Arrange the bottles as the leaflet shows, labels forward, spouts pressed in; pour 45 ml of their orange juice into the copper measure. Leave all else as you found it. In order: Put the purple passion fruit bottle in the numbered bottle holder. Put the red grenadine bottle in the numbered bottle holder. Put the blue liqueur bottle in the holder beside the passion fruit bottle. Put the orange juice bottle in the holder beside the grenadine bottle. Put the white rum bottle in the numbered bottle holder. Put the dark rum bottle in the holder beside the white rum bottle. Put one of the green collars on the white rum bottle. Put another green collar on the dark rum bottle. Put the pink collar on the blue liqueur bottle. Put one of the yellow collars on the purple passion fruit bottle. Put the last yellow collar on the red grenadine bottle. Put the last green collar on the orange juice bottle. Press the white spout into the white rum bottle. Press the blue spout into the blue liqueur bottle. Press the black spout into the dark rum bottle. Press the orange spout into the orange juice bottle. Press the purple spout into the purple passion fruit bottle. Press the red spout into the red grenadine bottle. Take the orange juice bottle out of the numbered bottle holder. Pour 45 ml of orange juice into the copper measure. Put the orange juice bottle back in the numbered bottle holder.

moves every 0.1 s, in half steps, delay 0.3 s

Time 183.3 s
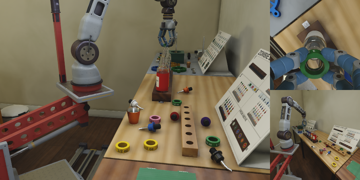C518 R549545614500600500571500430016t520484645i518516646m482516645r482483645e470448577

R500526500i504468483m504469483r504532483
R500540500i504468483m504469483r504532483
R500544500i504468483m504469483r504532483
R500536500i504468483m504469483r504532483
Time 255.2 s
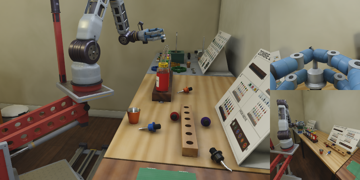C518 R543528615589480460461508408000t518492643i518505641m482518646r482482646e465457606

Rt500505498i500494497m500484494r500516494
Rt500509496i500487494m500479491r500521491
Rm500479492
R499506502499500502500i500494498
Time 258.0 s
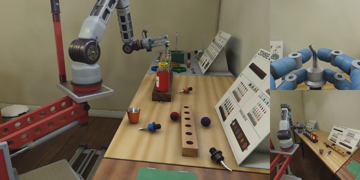C518 R548538616590478463462499408000t518492643i518506641m482518646r482482646e472463613

R500502500t500493503i500510504m500495499r500505499
R500508500
R500508500t500495501i500506502m500496499r500504499
R500504500t500493501i500508502m500501500r500499500
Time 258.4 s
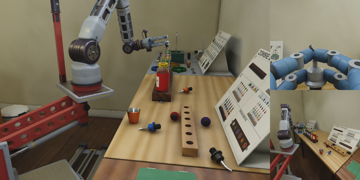C518 R548538616590478463462499408002t518489644i518508643m482519646r482482646e472463613

Rt500490501i500511502m500506500r500494500
Rt500491501i500510501m500507500r500493500
Ri500507500m500506500r500494500
Rm500503500
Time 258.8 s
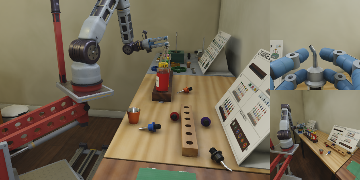C518 R548539616590478463462499408021t518481646i518518646m482520647r482480647e473464614

hold
hold
hold
R472502512
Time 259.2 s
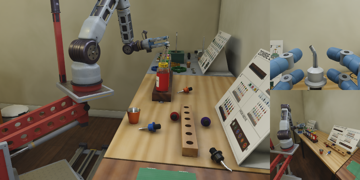C518 R548539616590478463462499408037t518474647i518526646m482526647r482474647e472464614

R444502519506502502500
R435508507529508508500
R448516479554518517500
R458520459572532520500
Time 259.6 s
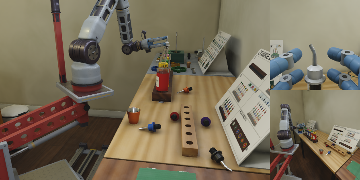C518 R542540618590479462462500408037t518474647i518527646m482526647r482473647e469464615

R467522451577542519500
R472526447578550512500
R474526447576554508500
R476524448574556504500
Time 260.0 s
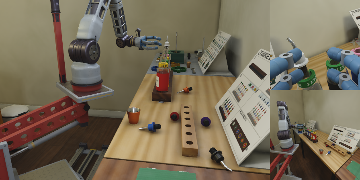C518 R533544610582510443443532424037t518474647i518527646m482526647r482473647e460455606

R478520449572558500500
R479522450570562499500
R479522450570566499500
R479520450567568497500
